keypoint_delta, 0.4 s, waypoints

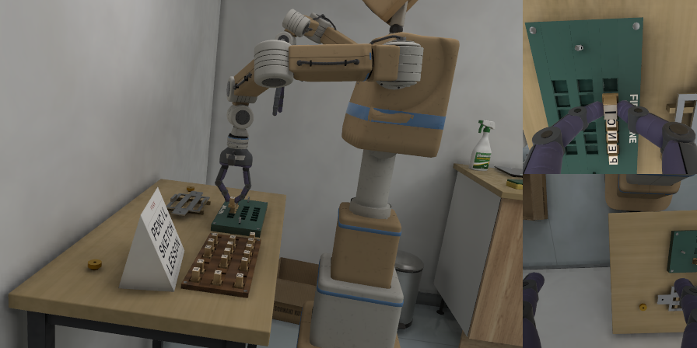R 73 136 1585, 0 100 0, -16 0 -99, 126, tips 0 -74 146, 0 74 147. L -43 367 1220, 1 100 -1, -100 1 8, 9, tips 0 14 146, 0 -12 147. Base. Camera 443, 2 23 97, 99 -11 0

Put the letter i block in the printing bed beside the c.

R500500500 L500522514509500500491500502t500496499i500506498 B500500500
